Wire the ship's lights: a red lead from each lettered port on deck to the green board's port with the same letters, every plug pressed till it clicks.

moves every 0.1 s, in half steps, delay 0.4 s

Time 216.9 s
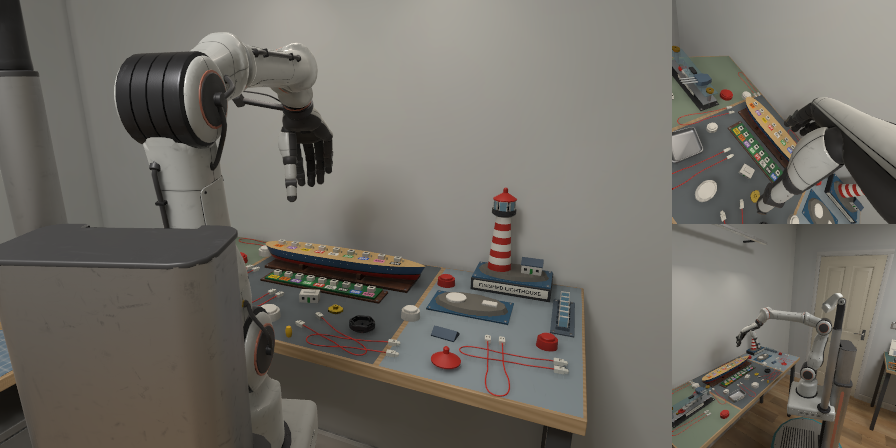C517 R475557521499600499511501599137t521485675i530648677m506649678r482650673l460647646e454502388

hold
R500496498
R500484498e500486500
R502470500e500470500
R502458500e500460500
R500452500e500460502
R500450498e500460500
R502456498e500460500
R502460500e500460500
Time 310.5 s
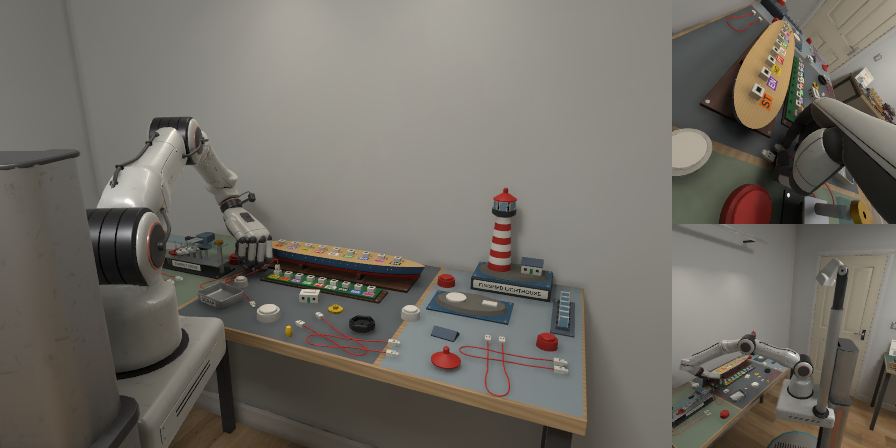C517 R434633574491599489578500438000t524552654i526580656m509561600r486557589l470556580e413527503

R502490498m500501496r500501496l500501497
R502478498
R500462498m500502498r499502498l500501499
R500458498
R502476498
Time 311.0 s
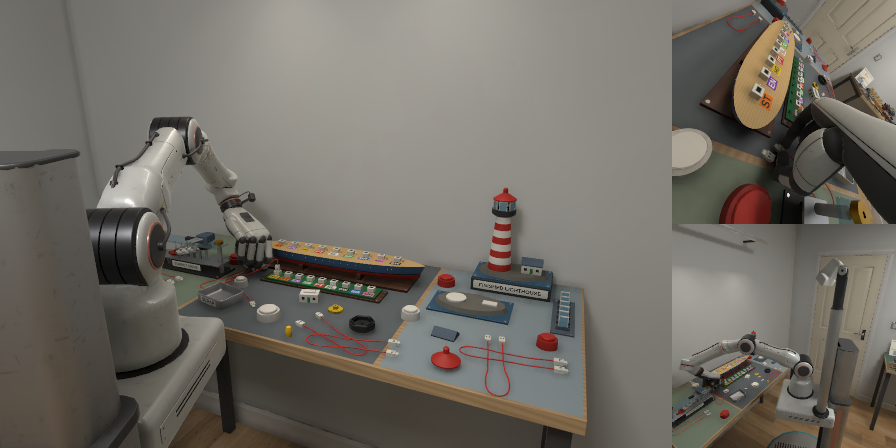C517 R434633574491599489578500438000t524552654i526580656m509562593r486558583l470558575e413527503

R502494498i501494498r500502499
hold
hold
R500474498
R500448498
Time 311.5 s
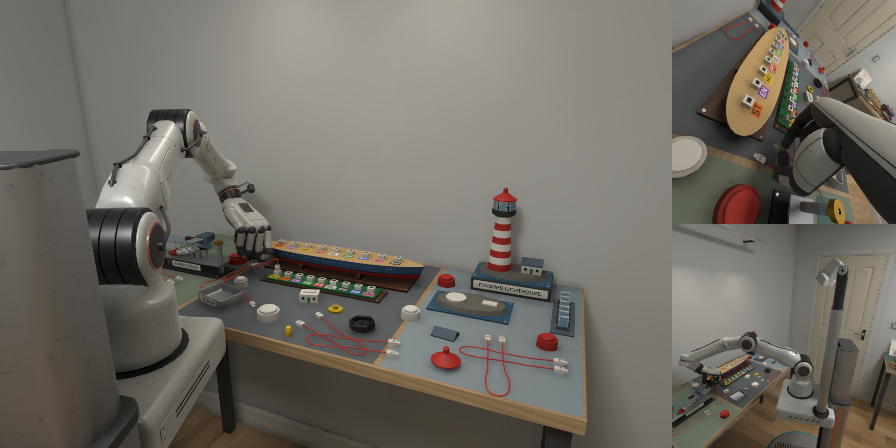C517 R434626574491599489578500438000t524552654i526580656m509564589r486560580l469560572e413523502

R498428496
R493424492
R491414491
R491414491498500500500
R491418491
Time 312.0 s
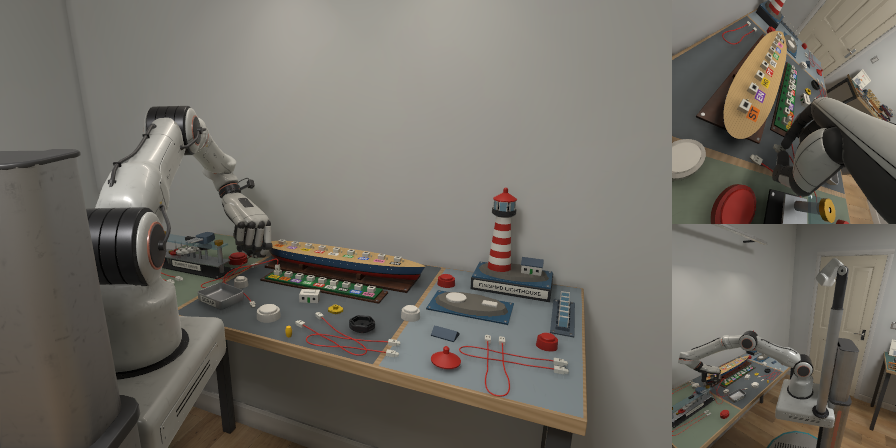C517 R434620574491599489578500438000t524552654i526579657m509564589r486561579l469560572e413520500

R493432490
R498460494
hold
hold
hold
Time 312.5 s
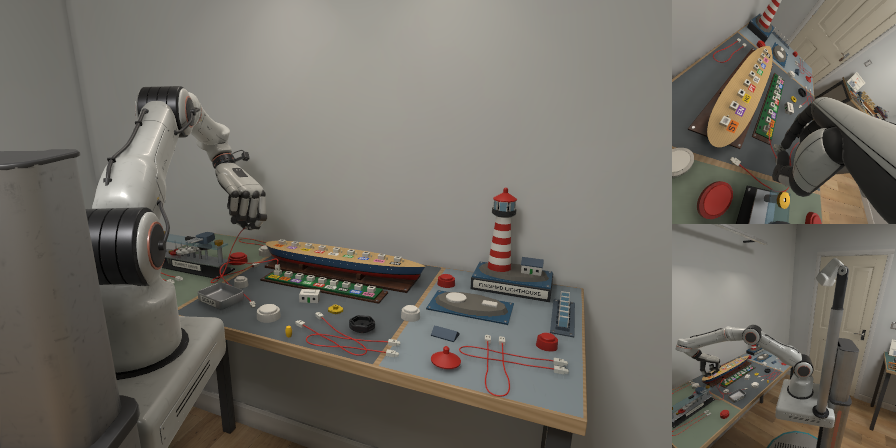C517 R431598573491599489578500438000t524552654i526579657m509564589r486561579l469560572e412510495

hold
hold
hold
R502500496
hold
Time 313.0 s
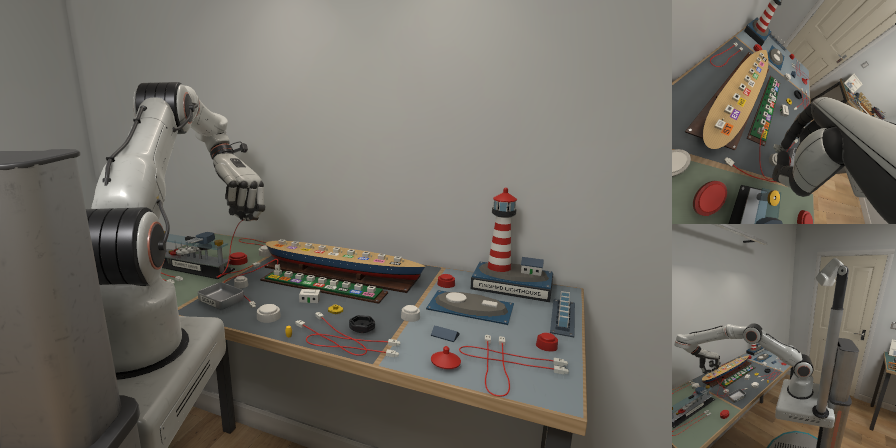C517 R431593572491599488578500438000t524552654i526579657m509564589r486561579l469560572e412509495

hold
hold
hold
hold
hold
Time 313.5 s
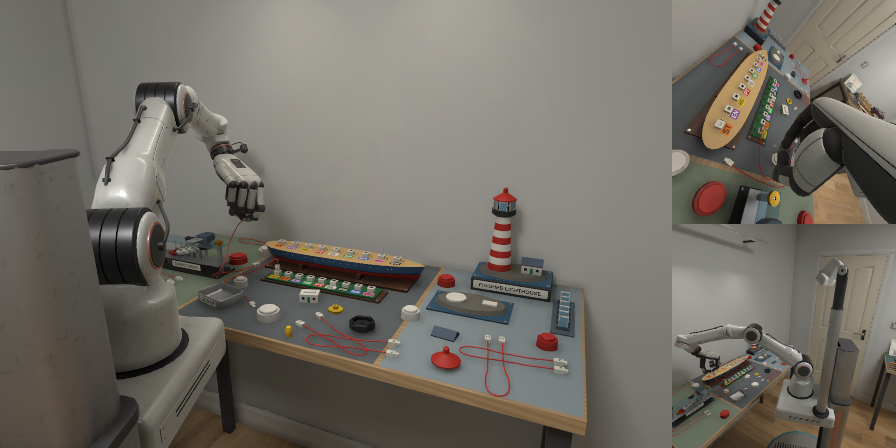C517 R431594572491599488578500438000t524552654i526579657m509564589r486561579l469560572e412509494

hold
hold
hold
hold
hold
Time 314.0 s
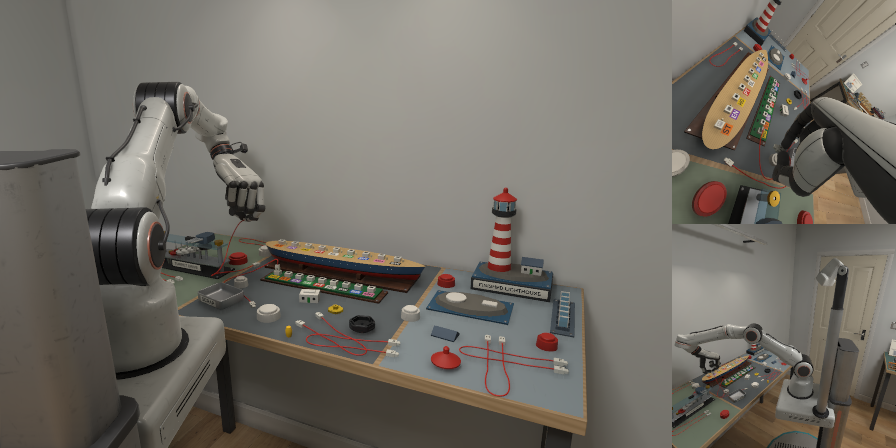C517 R431594572491599488578500438000t524552654i526579657m509564589r486561579l469560572e412509494

R515502491502506498500
R531510484502514498500
R546522476504524498500
R556536472506532494500
R564552467507538491500
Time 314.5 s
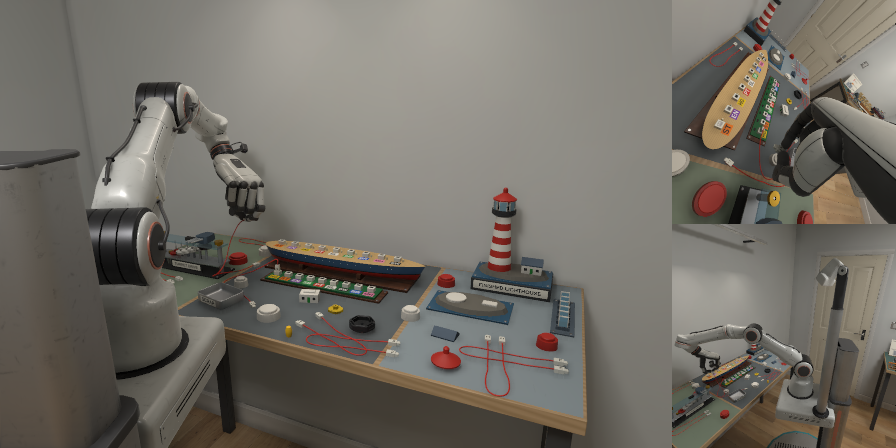C517 R431594572491599488578500438000t524552654i526579657m509564589r486561579l469560572e412509494

R570562467509544491500
R572564466507546491500
R568566467507544489500
R558562469505538492500
R544552477504530494500
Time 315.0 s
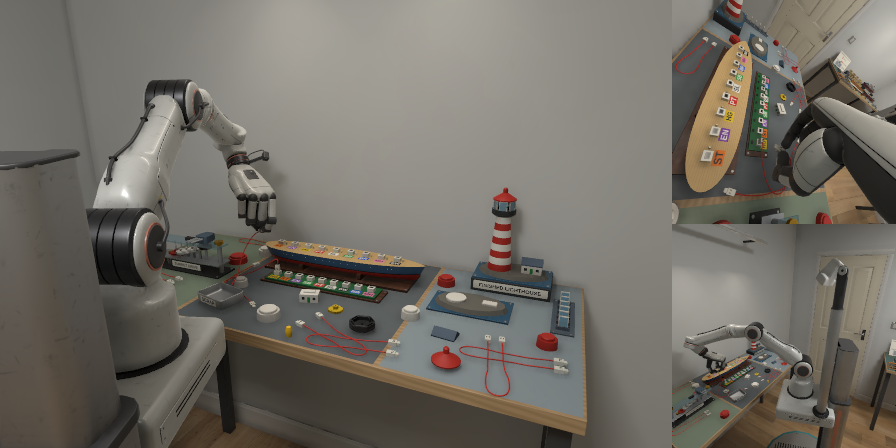C517 R444602566494600495560499420000t524552654i526579657m509564589r486561579l469560572e418508494

R531540484502520496500
R519530490500510498500
R512514493
R504502498500500500500
hold
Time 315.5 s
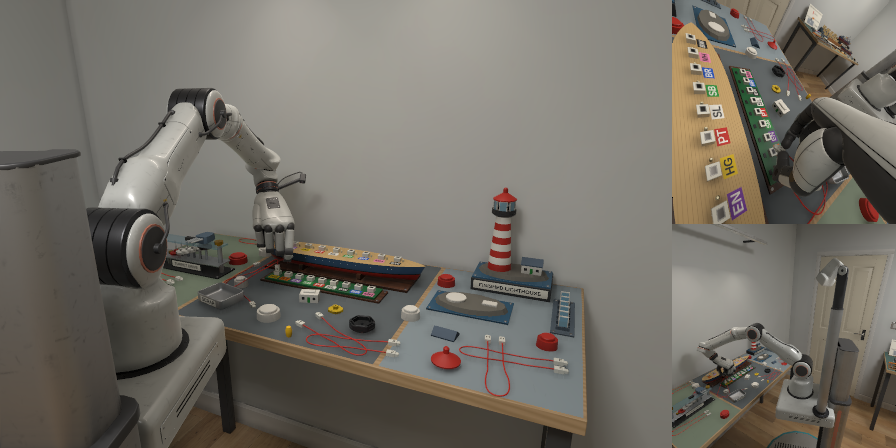C517 R461620559502600501526500403000t524552654i526579657m509564589r486561579l469560572e429513496

hold
hold
hold
hold
R498498498
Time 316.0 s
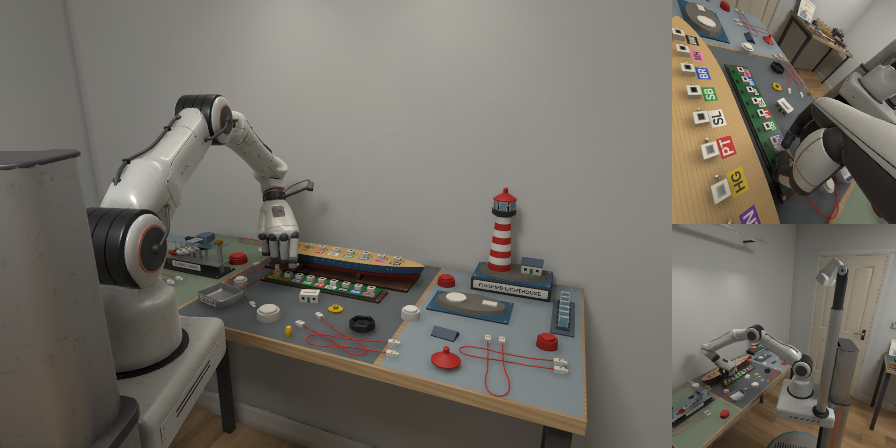C517 R463624557503600501521500402000t524552654i526579657m509564589r486561579l469560572e431515497

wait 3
R502506500502500498500
R502514502502500494500
R502516500
R500512500
R502510498
R500510498
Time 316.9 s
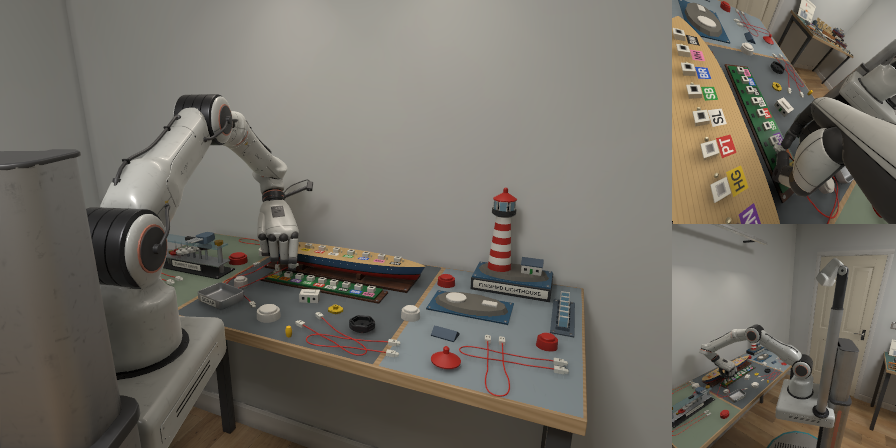C517 R463625558503600501521500402000t524552654i526579657m509564589r486561579l469560572e430516497

R500514498
R500516498500500498500
R498514498503500488500
R498512496506500473500
R496512496507500467500
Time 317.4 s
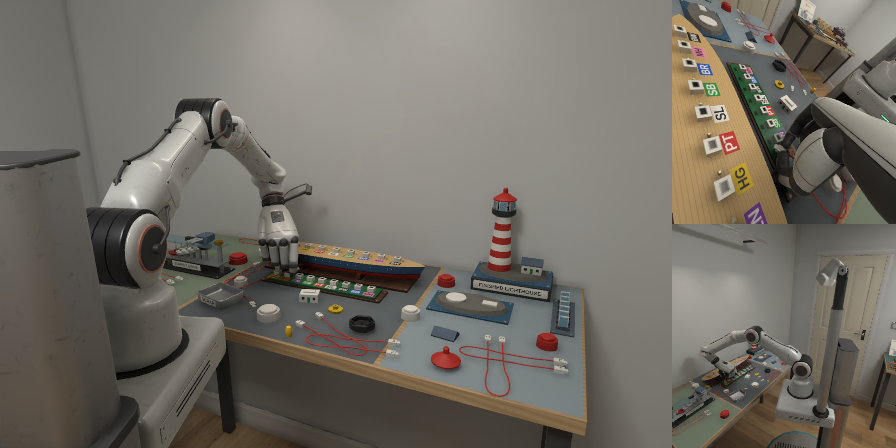C517 R464628558506600501521500402000t525552654i526579656m509564589r486561579l469560572e430517498

R498512498507500467500
R498512498507500467500
R500514498507500467500
R500514498507500467500
R500514498507500467500
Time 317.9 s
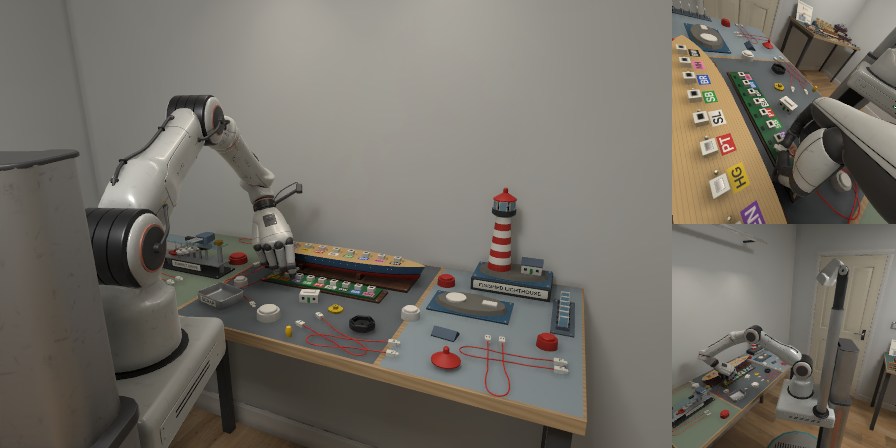C517 R464628558522597505521500402000t525552653i526580656m509564589r486561579l469560572e426515497

R502514498507500465500
R502514498508500469500
R504512500505500482500
hold
hold
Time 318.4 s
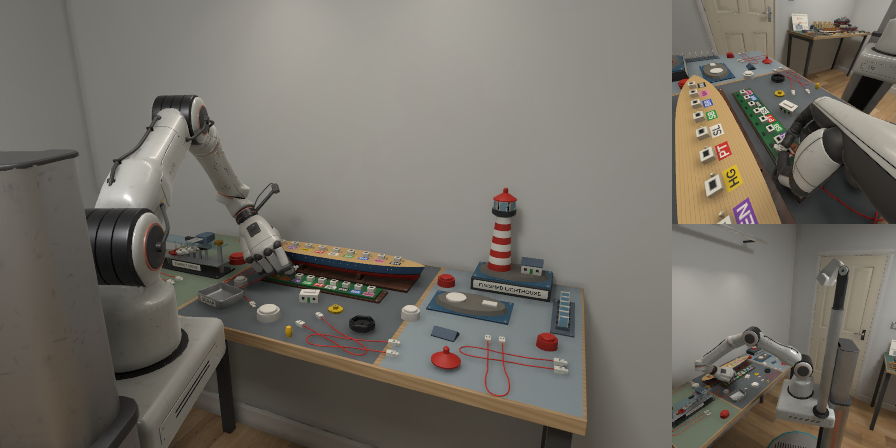C517 R465628558552585512521500402000t525552653i526580655m509564589r486561579l469560572e418516498

R504510498500500500500
hold
hold
R506512498
R506514498
hold
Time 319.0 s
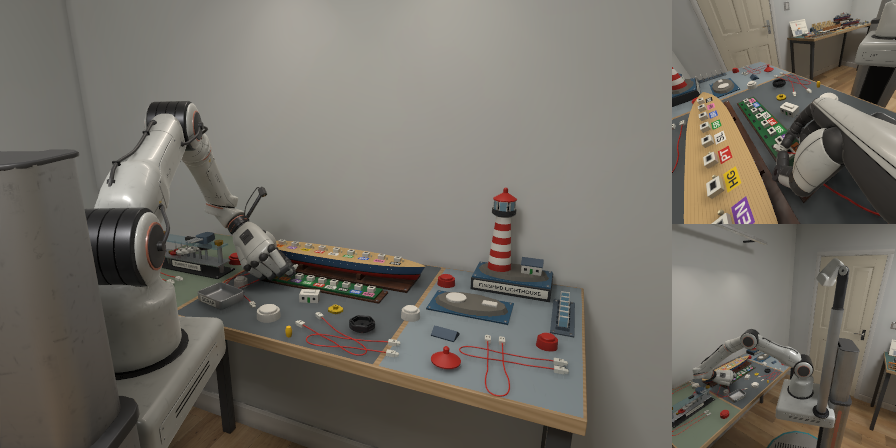C517 R465628559564576514521500402000t525552654i526580655m509564589r486561579l469560572e414519500

R508514499
hold
hold
R506514498
hold
hold
R506516500
R508518499
hold
hold
R508518499
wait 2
R508506499
R508494499
R508484497
R504472496t500505498i501495497
R497464490500500502500t500503499i501497498
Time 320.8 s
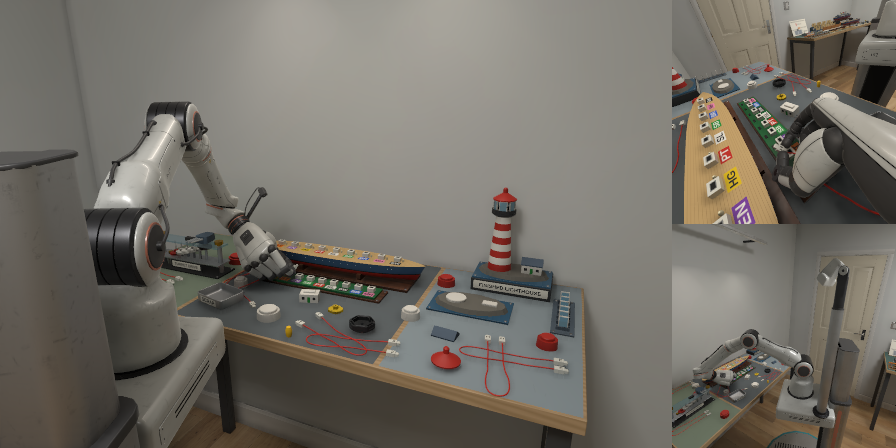C517 R465628559564576514521500402000t525552653i526580655m509564589r486561579l469560572e414519500

R495460484498496504500m500500502r500499502l501499502
R490458469493490515500m500499503r500499503
R484462453488484527500i500496498r500499502
R481474441485478537500t500505498m499500500r499500499
R477490434481474544500t501505498i501495498m500501498r499501498l500500499
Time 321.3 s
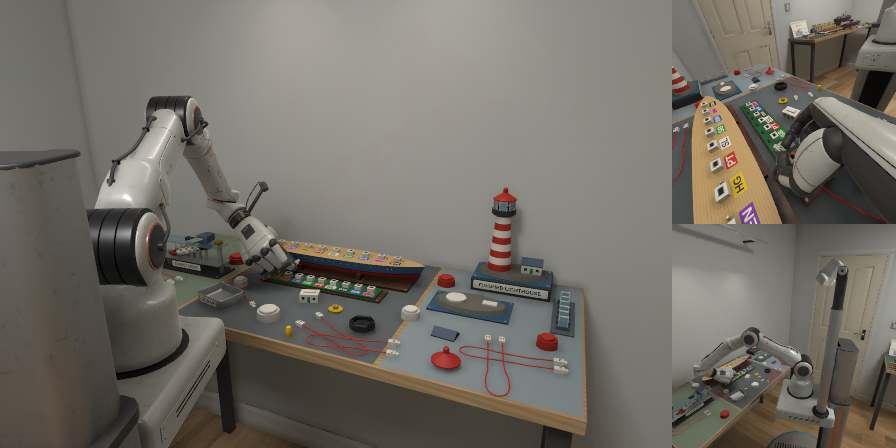C517 R466623558563576514522500402000t525552654i526580656m509564589r486561579l469560572e415515498

R477510432482472548500i501494497l500501498
R477526434481474546500t501506498m500500498
R479540441483480537500m500500499r500501499
R482546455484486529500
R490544473487492517500
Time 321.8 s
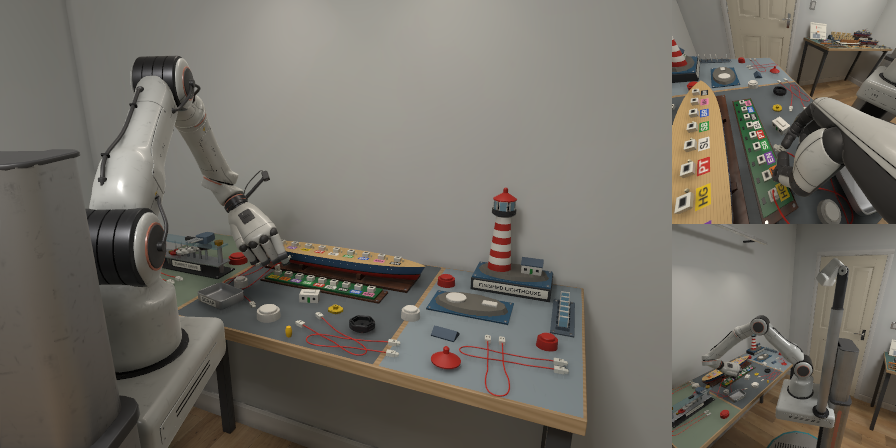C517 R460616546537592514539498408000t524552654i526580656m509563591r485560581l469559574e416496484

R497536486492496507500
R500528494496500502500
R500518496
R500512498500500500500
R500508498
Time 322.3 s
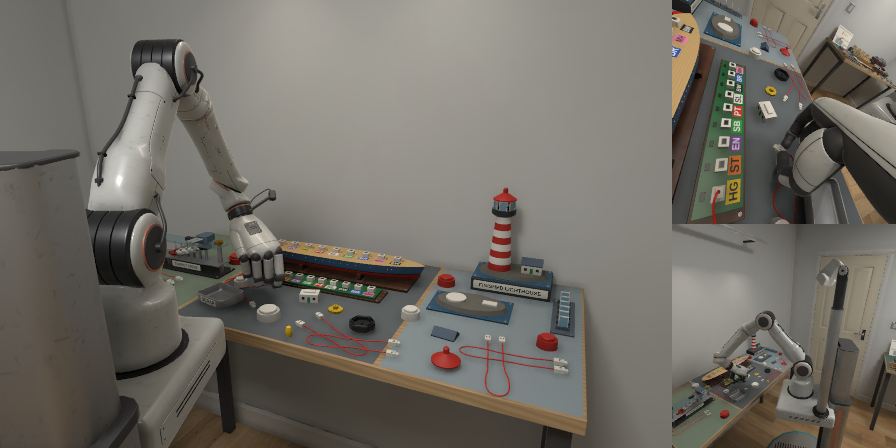C517 R453627532505600505554501416000t525552655i526580656m509564589r486561580l469560572e420491479

R502506498
R502504498
hold
hold
Rt500504499i501495498
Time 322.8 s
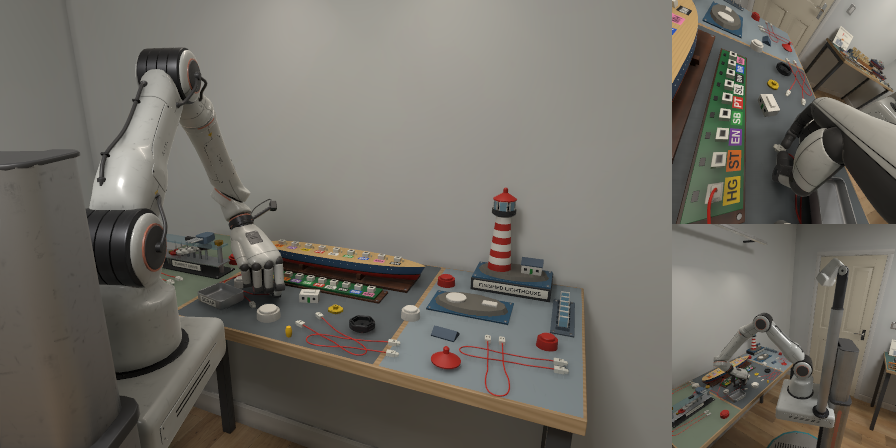C517 R452633531504600503555500416000t525552655i526580656m509564589r486561580l469560572e421494482

Rt500501499i500498499
Rt500499500i500501500
Rt500499500
Rt500498500i500502500
Rt500497500i500503500
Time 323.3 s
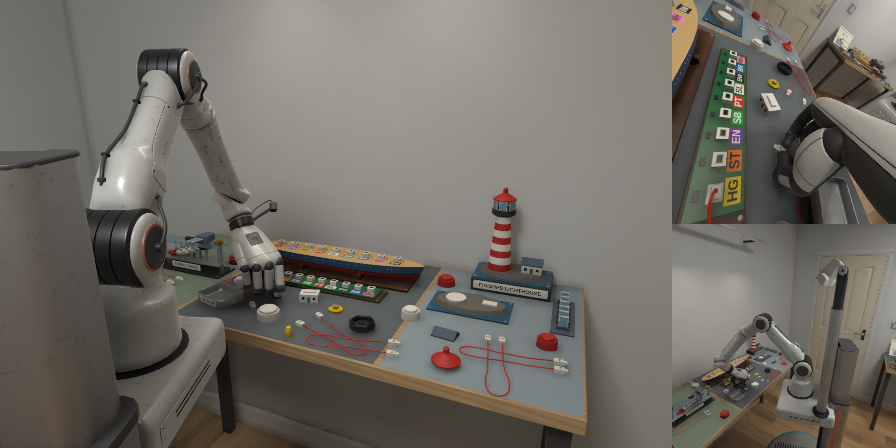C517 R453633531504600503555500416000t525552654i526580657m509564589r486561580l469560572e421494483

Rt500497500i499503500
Ri499503500
Rt501500500
Rt500501500
Ri500501500
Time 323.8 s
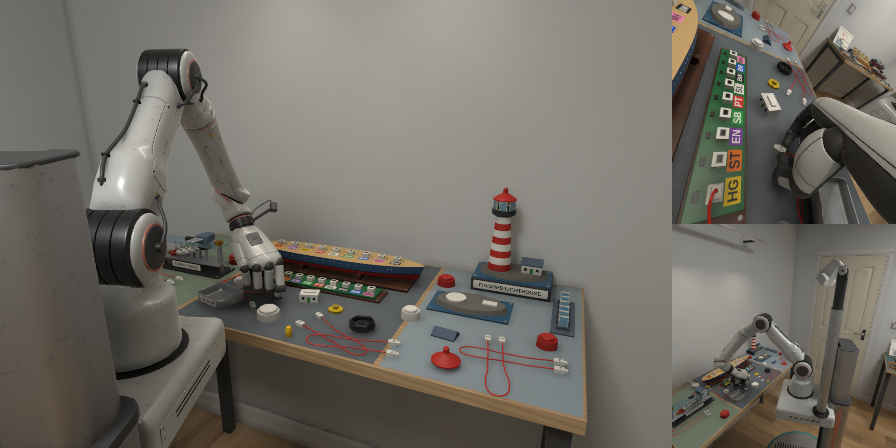C517 R453633531504600503555500416004t525549654i526582656m509564589r486561580l469560572e421495483

hold
Rr501500500l499500500
Ri500499500
hold
Rr499500500l501500500
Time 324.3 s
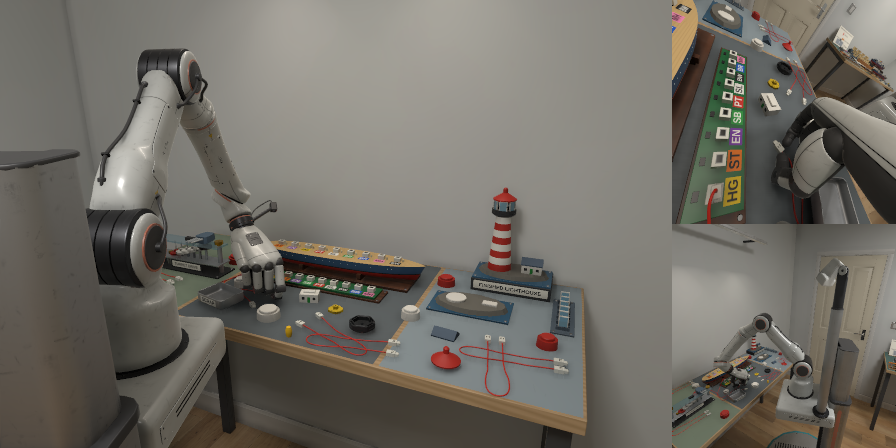C517 R453633531504600503555500416005t525548654i525585656m509564589r486561580l469560572e421495483

hold
hold
R500496500502508498500
R500494502502516494500
R500494502501522490500i500501500m500499506r500498505l501498505
R500494500503524488500t500499500m500499508r500499506l501499505
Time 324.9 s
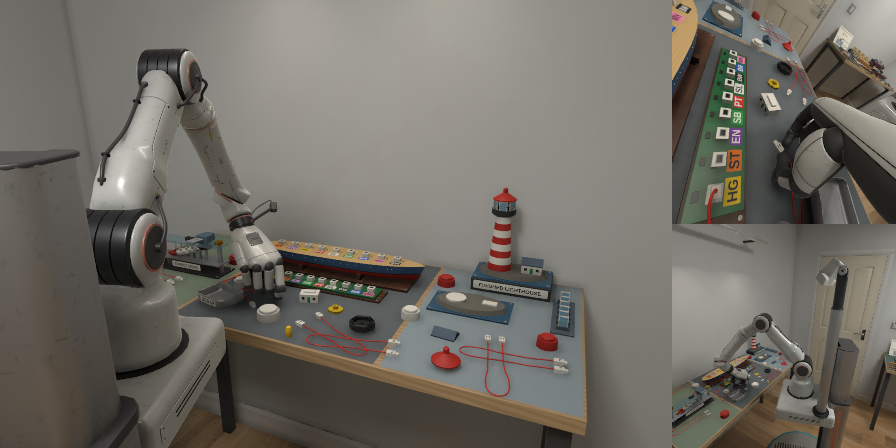C517 R453633531504600503555500416005t525548654i525584656m509564589r486561580l468560572e421495483

R500492500503526488500m500500508r500495506l501498504
R500492502503528490500m500500504r500496506l502497505
R500492504505528490500m500500503r500498505l501497505
R502494502503528490500m500500503r500500503l501498504
R502494502503528490500m500500503r500500502l500500503
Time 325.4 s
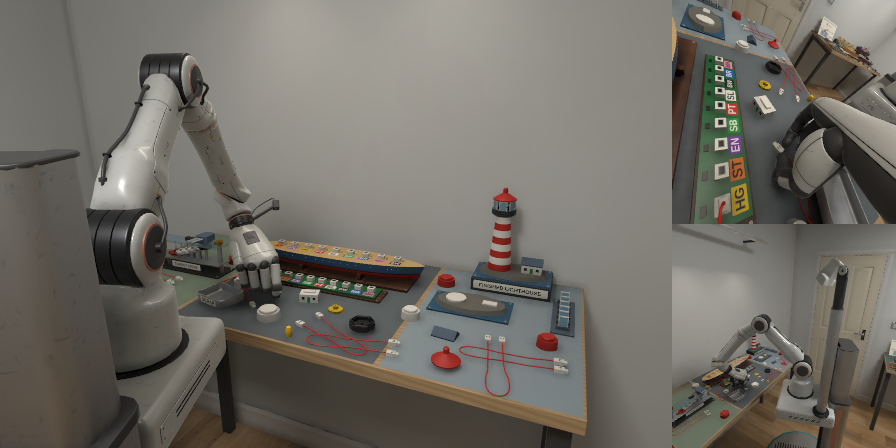C517 R453632532512599503541498409004t525548654i525585656m509563595r486560584l469558576e420497485

R502496502503526490500m499500503r500501502
R502508500502516494500m499500503r500501502l501501502
R504520500m500500503r500501502
R504520500
R504510498m500500502
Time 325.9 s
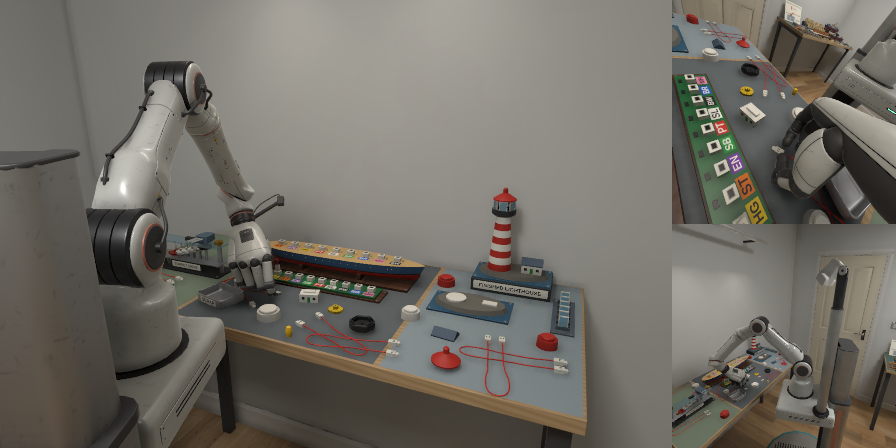C517 R454630533523597501515498401005t525548654i525585656m509563601r486556591l470555583e421500488

R502504498
hold
Rt500500502i500500501
Rt500499501
Rt500501500i500498499m500500499r500500499l500500499
